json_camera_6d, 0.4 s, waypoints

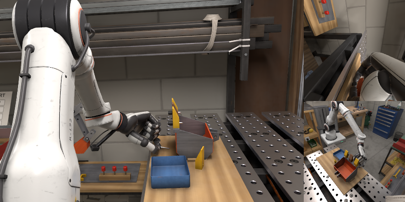R 34 179 935, 81 59 7, 8 -24 97, 5, tips 25 47 154, 26 84 157, 9 64 89, -15 61 79, -31 59 72. Base. Camera 1373, -5 -97 -24
{"arm": {"position": [0.034, 0.179, 0.935], "rotation": [-0.584, 0.775, 0.242, 0.084, -0.238, 0.968], "gripper": 0.005, "thumb": [0.025, 0.047, 0.154], "index": [0.026, 0.084, 0.157], "middle": [0.009, 0.064, 0.089], "ring": [-0.015, 0.061, 0.079], "little": [-0.031, 0.059, 0.072]}, "base": [0.000, 0.000, 0.000]}

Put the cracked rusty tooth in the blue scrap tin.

{"arm": {"position": [0.034, 0.179, 0.935], "rotation": [-0.584, 0.775, 0.242, 0.084, -0.238, 0.968], "gripper": 0.014, "thumb": [0.025, 0.042, 0.154], "index": [0.025, 0.092, 0.156], "middle": [0.009, 0.063, 0.099], "ring": [-0.015, 0.057, 0.090], "little": [-0.030, 0.056, 0.081]}, "base": [0.000, 0.000, 0.000]}
